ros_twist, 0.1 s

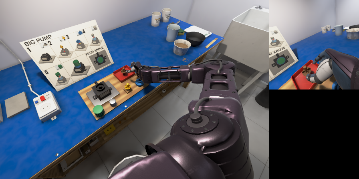R 549 -331 99, 70 41 -59, 50 -87 -2, 22, tips 12 16 104, 12 63 105, 5 37 60, -9 34 53, -18 33 47. Base. Camera 110 -48 581, 48 -36 -80, -60 -80 0

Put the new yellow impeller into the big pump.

twist: {linear: {x: -0.214, y: 0.089, z: -0.007}, angular: {x: -0.09, y: -0.04, z: 0.12}}
gripper: {position: 0.022}
thumb: {thumb_x: 0.000, thumb_y: 0.000, thumb_z: 0.000}
index: {index_x: 0.000, index_y: 0.000, index_z: 0.000}
middle: {middle_x: 0.000, middle_y: 0.000, middle_z: 0.000}
ring: {ring_x: 0.001, ring_y: -0.001, ring_z: 0.016}
little: {little_x: 0.000, little_y: 0.000, little_z: 0.000}
cmd_vel: {linear: {x: 0.000, y: 0.000}, angular: {z: 0.00}}
